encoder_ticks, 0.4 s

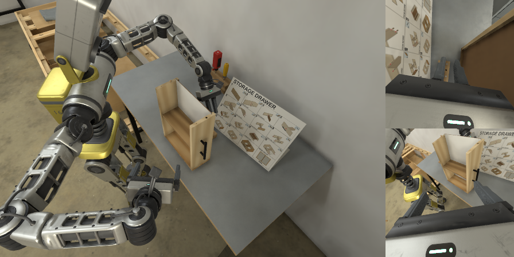R joints 35 102 -29 98 -19 89 99, 330 -344 412, 4 87 -49, 100 -7 -4, 110. L joints 101 32 -116 89 111 -37 -12, 541 55 209, 25 -51 -82, -85 -52 6, 20. Torso joints 478. Base. Camera 432 -636 1001, 1 60 -80, 100 -1 0
2449,3206,1716,3159,1834,3056,3175,110,3196,2417,732,3061,3308,1629,1917,20,478,0,0,2048

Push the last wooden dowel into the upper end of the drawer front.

2450,3207,1713,3160,1834,3055,3172,110,3077,2338,659,2956,3232,1764,1931,20,479,0,0,2048
